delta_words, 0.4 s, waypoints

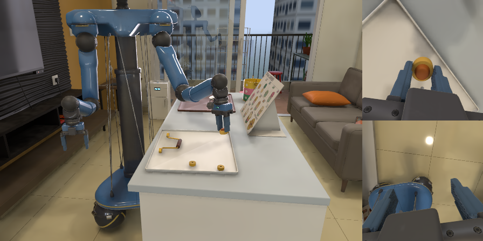R -531 573 1225, 1 100 -5, -98 0 -18, 94. L 198 469 1196, 11 99 -10, 60 -15 -79, 35. Base. Camera 1361, 0 34 94, 100 1 0

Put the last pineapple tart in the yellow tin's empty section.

R right 0 L right 74 up 43 away 136 tipnear 8 cw 1 tipright 11 close 1 B500500500
